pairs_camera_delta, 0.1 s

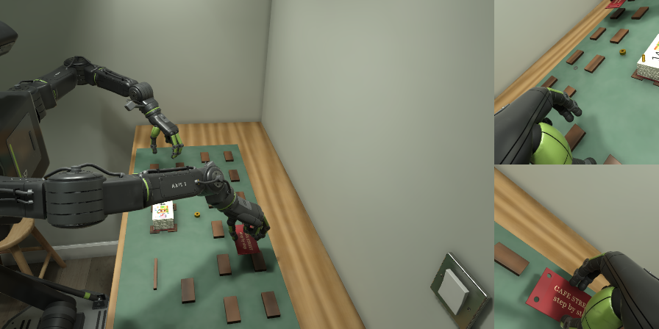R -3 189 956, -5 85 53, 98 -6 19, 41, tips 14 19 124, 24 74 125, 6 76 125, -10 42 57, -22 41 51. L -294 -43 1278, -11 93 35, -96 -19 20, 60, tips 15 -9 124, 24 -84 125, 6 -84 125, -10 -40 66, -22 -39 60. Base. Camera 1587, 6 -84 -53

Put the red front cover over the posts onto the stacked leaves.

R: position x=-42 y=-20 z=+16 rotation rx=+0.0 ry=-0.1 rz=+0.1 grip=-15 thumb thumb_x=+2 thumb_y=+14 thumb_z=-3 index index_x=+0 index_y=-5 index_z=-1 middle middle_x=+0 middle_y=-6 middle_z=-2 ring ring_x=-1 ring_y=+1 ring_z=-1 little little_x=+0 little_y=+0 little_z=+0 | L: position x=+0 y=+0 z=+0 grip=+1 thumb thumb_x=+0 thumb_y=+0 thumb_z=+0 index index_x=+0 index_y=+0 index_z=+0 middle middle_x=+0 middle_y=+0 middle_z=+0 ring ring_x=+0 ring_y=+0 ring_z=+0 little little_x=+0 little_y=+0 little_z=+0 | base forward=+0 left=+0 turn_left=+0.0
